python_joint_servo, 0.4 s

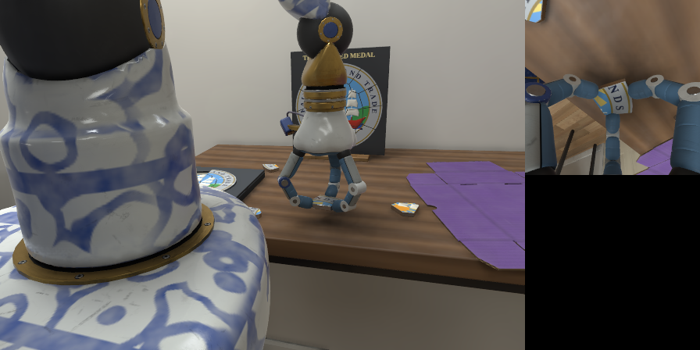R joints -15 33 -44 135 49 29 -1, 352 -132 25, -1 0 -100, 37 -93 0, 38, tips 0 -26 132, 24 14 132, -23 14 132. Torso joints 539. Base. Camera -176 -211 246, 90 31 -30, 31 -95 -5
arm.servo_j([-0.263, 0.578, -0.767, 2.354, 0.859, 0.514, -0.015])
arm.gripper.move(0.038)
arm.move_thumb(0.000, -0.026, 0.132)
arm.move_index(0.024, 0.014, 0.132)
arm.move_middle(-0.023, 0.014, 0.132)
torso.move(0.539)
base.move(0.000, 0.000, 0.000)

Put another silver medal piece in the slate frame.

arm.servo_j([-0.576, 0.526, -0.815, 2.291, 0.699, 0.591, 0.216])
arm.gripper.move(0.023)
arm.move_thumb(0.000, -0.019, 0.129)
arm.move_index(0.016, 0.009, 0.128)
arm.move_middle(-0.016, 0.009, 0.128)
